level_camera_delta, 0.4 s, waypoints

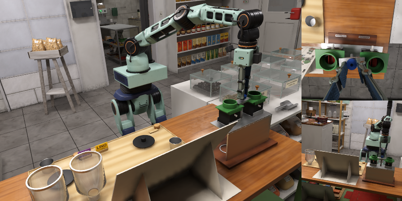R 345 382 875, 0 100 0, 67 0 75, 27. Base. Camera 647, -3 41 91, 100 8 0

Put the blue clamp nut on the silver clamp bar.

R503499501500499500511 B500500500
